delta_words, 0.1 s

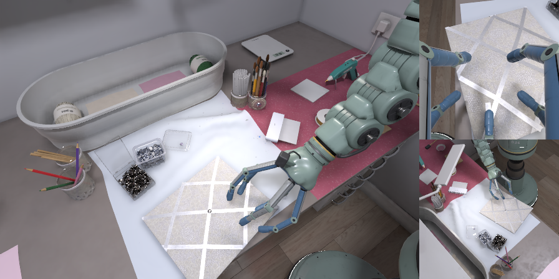R 71 511 202, -66 70 -29, 29 58 76, 91, tips 0 -52 191, 50 -16 192, 31 42 192, -30 42 191, -49 -16 191. Camera 567, -3 77 64, 100 4 0

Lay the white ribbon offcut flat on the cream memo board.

R right 0 tipaway 0 open 2t500500500i500500500m500500500r499502500l500500500
